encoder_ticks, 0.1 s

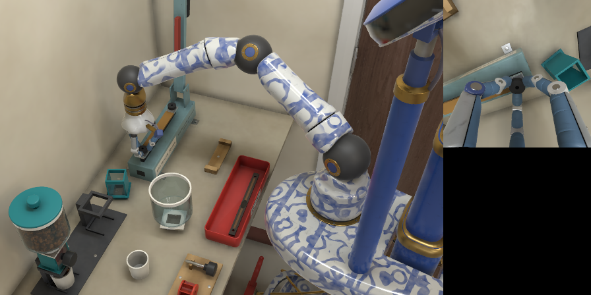R joints 18 60 51 70 -45 71 -14, 630 88 889, -1 0 -100, 68 73 0, 21, tips 0 -19 146, 17 9 146, -16 9 146. Torso joints 514. Base. Camera -165 931 2022, 37 -60 -71, -85 -52 -1
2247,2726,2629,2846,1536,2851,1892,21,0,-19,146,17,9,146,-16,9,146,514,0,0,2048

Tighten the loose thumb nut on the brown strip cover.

2225,2700,2572,2850,1592,2825,2177,7,0,-6,140,-1,1,137,0,-1,137,514,0,0,2048
